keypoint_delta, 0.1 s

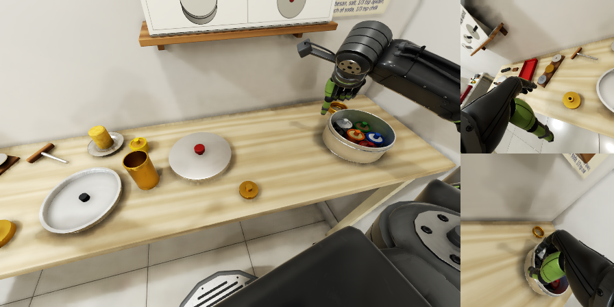R 278 312 454, 3 100 6, 55 -6 83, 18, tips 15 24 124, 15 70 125, 7 44 74, -10 40 66, -21 39 59. L -541 255 63, -2 100 2, 80 3 -60, 96, tips 15 12 123, 21 -106 124, 4 -106 125, -13 -107 122, -28 -104 102. Base. Camera 451, 0 75 66, 100 0 0

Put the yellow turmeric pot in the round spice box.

R445499498501499492499499504t500499500i500501500m500500500r500500500l500500500 B500500500
